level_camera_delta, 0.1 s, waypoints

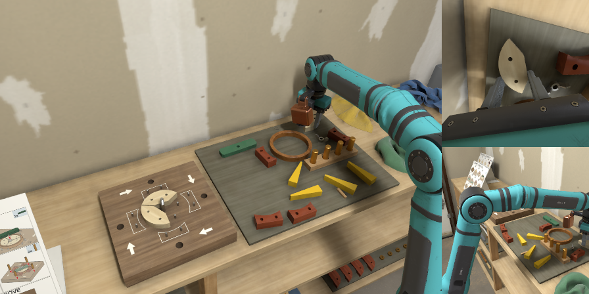R 325 811 1050, 0 100 0, 76 0 -65, 46. Camera 1710, -1 67 75, 100 1 0

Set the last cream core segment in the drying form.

R499488500500501500490
